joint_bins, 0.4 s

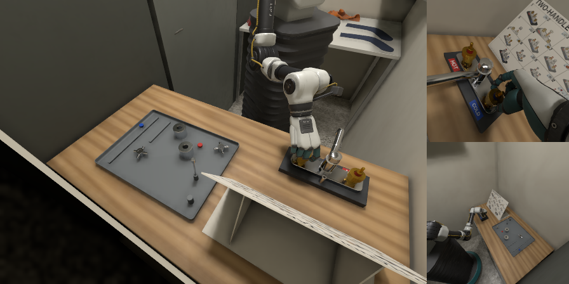R joints 20 11 89 5 -71 21, 554 -316 74, 4 11 -99, 95 -32 0, 14, tips -2 26 125, 31 65 125, 7 44 68, -10 41 62, -21 41 56. Torso joints 448. Base. Camera 804 -705 589, -61 20 -76, 36 93 -4

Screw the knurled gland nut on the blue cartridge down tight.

128 128 128 128 128 128 15 134 127 127 123 129 128 128 128 129 128 128 128 128 128 128 128 128 128 128
